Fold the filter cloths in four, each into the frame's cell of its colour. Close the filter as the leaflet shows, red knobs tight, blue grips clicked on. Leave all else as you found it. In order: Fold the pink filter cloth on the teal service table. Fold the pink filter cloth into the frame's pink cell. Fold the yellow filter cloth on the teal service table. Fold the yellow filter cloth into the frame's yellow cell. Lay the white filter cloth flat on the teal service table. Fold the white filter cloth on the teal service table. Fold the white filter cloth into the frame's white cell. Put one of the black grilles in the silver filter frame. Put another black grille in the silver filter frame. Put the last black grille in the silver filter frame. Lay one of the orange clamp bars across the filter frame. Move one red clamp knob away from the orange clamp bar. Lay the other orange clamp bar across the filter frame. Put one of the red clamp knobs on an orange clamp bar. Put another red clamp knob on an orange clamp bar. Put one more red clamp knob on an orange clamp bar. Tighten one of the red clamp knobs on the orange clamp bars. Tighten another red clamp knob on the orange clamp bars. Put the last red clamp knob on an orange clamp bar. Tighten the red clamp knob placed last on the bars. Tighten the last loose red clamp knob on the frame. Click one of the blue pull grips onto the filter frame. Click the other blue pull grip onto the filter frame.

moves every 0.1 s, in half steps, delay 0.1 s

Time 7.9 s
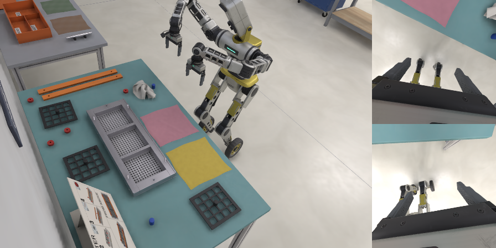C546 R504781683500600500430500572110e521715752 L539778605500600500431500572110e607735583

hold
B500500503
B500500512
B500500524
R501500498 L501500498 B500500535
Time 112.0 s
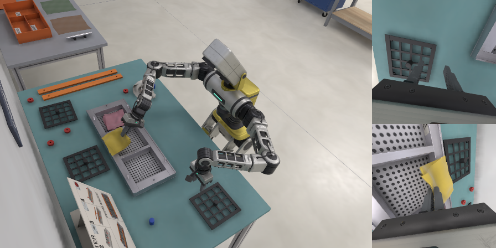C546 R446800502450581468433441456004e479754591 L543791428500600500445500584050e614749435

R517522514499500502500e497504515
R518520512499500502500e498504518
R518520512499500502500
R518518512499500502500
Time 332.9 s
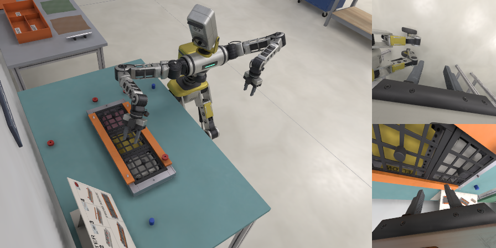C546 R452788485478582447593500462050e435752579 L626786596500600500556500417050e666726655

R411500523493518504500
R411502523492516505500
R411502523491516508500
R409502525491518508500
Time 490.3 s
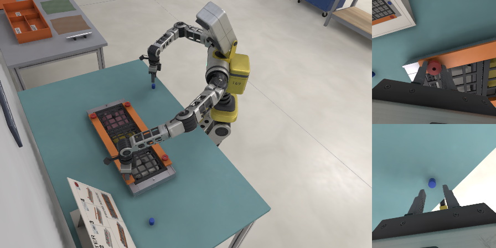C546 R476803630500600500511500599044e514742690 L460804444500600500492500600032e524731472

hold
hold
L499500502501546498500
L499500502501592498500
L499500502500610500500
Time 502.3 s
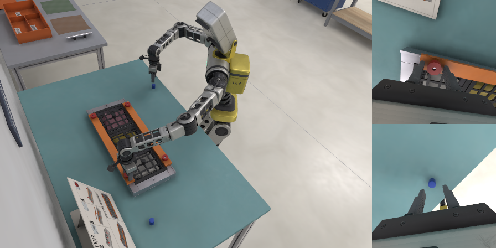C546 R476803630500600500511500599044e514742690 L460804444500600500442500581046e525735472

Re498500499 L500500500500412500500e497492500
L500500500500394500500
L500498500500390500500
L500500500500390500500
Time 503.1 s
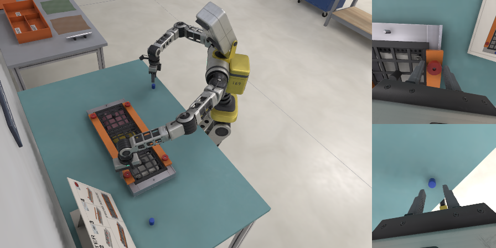C546 R476803630500600500511500599044e514742690 L460804444500600500417500444046e524735472

L500500500500390500500
L500500500500390500500e498494499
L500500500500390500500
L500500500500390500500
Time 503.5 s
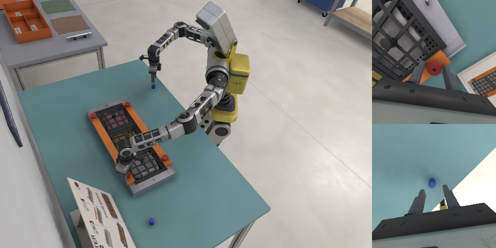C546 R476802630500600500511500599044e514742690 L459804444500600500485500401046e524734472

L501502498498390499500
L501500498498390499500
L500500500500390500500
Re498500499 L500500500499390502500e500492500
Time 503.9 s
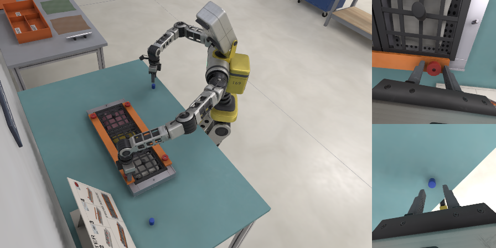C546 R476803630500600500511500599044e514742690 L460804444500600500562500422046e524734472

L500500500500390500500
L499498502500390500500
L500500500500390500500
L500500500500390500500
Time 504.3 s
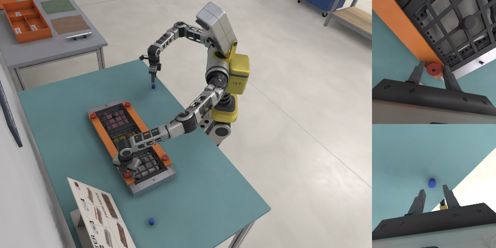C546 R476803630500600500511500599044e514742690 L459804444500600500600500492046e524733472

L500500500500390500500
L500500500500390500500
L500500500500390500500
L500500500500390500500
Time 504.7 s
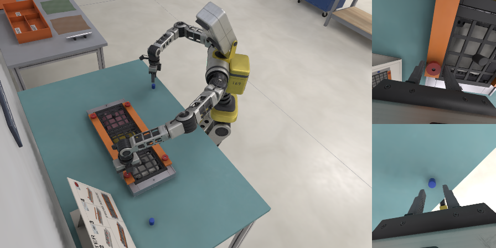C546 R476803630500600500511500599044e514742690 L460804444500600500573500568046e524733472

L500500500500390500500e495492504
L500500500500390500500
L500500500500398500500
L502500501500436500500
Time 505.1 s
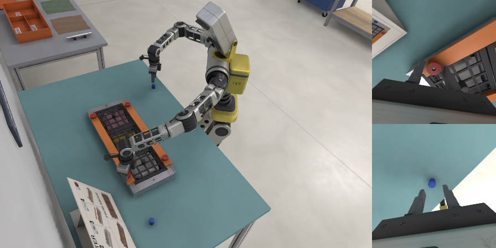C546 R476803630500600500511500599044e514742690 L460804444500600500502500600046e524732473

L500500500500476500500
L500500500
hold
L500500500500502500474
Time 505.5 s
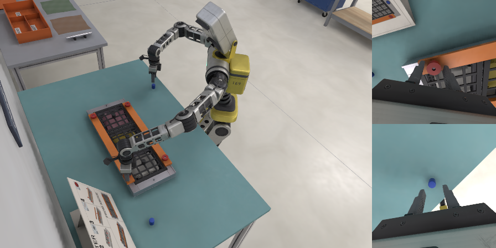C546 R476803630500600500511500599044e514742690 L460804444500600500492500600046e524732472

hold
hold
hold
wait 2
L499500502500542500500
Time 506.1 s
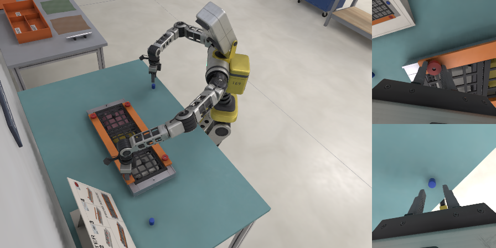C546 R476803630500600500511500599044e514742690 L460804444500600500492500600032e524732472

L499500502500584500500
L499500502500602500500
L500500503501604498500
L500500503501604498500
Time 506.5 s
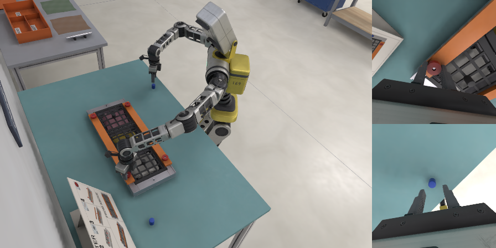C546 R476803629500600500511500599044e514742690 L460804444500600500557500582032e524733472

L500500503500602500500
L500500503500602500500
L500500503500604500500
L500500503500604500500e498498503
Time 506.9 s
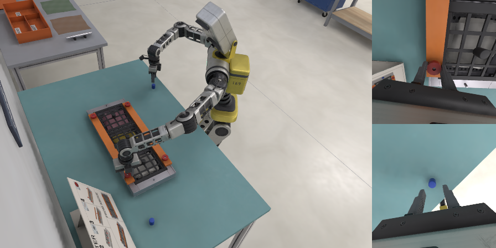C546 R476803629500600500511500599044e514742690 L459804444500600500598500520032e524733472

L500500503500604500500
L500500503500604500500
L502500504500604500500
L502500504500604500500
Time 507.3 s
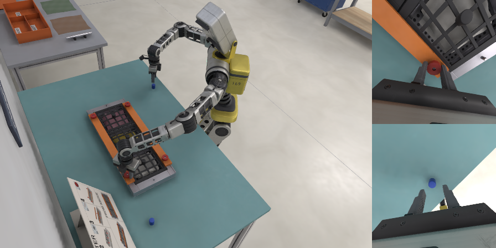C546 R476803629500600500511500599044e514742690 L459804444500600500584500446032e524733472

L502500504500604500500
L503500502500604500500
L503500502501596498500
L503500502501562498500
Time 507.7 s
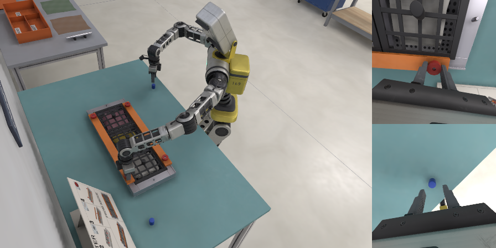C546 R476803630500600500511500599044e514742690 L459804444500600500527500404032e524734472

L503500502500526500500
L502500501
hold
L502500501501506498500
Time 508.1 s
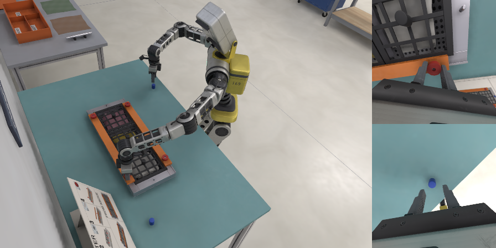C546 R476803630500600500511500599044e514742690 L459804444499600500518500402032e525734472

L502500501501522498500
L502500501500538500500
L500500500500544500500
L499500502500542500500e497494500
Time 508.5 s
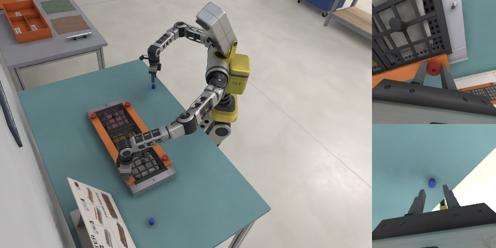C546 R476803630500600500511500599044e514742690 L460804444500600500496500400033e524735472

Re502504501 L499500502500526500500
hold
hold
hold
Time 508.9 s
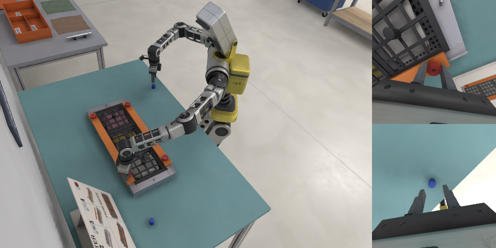C546 R476803630500600500511500599044e514743690 L460804444500600500485500401032e524734472

L499500502500502500515
hold
hold
hold
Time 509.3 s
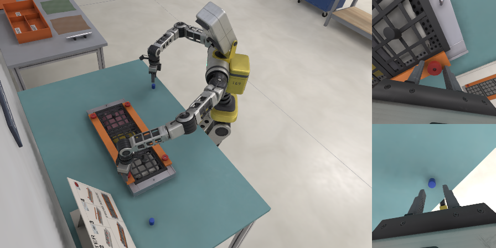C546 R476803630500600500511500599044e514742690 L460804444500600500484500401047e524734472

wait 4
L501476498500492500500
L502454497500482500500
L504458495498474503500
L508476489495470506500
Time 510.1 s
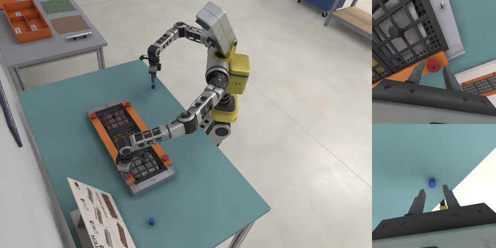C546 R476803630500600500511500599044e514742690 L460798444500600500493500400047e526732471

L515490479494466508500
L522494474492466507500
L529496467492466507500
L536496462492466507500
